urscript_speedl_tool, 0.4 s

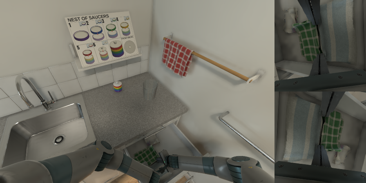R 163 1027 348, -26 90 36, -43 -44 79, 2. L 40 1027 282, -17 90 41, 44 44 -78, 3. Base. Head 10 42. Camera 1672, 0 67 74, 100 0 0

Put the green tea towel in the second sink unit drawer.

speedl(in_tool([0.003, 0.001, 0.003, 0.00, 0.00, 0.00]), a=5) # right
rq_move(255) # right
speedl(in_tool([0.000, 0.000, 0.000, 0.00, 0.00, 0.00]), a=5) # left
rq_move(255) # left
set_base([0.000, 0.000, 0.000])
set_head([0.00, 0.00])
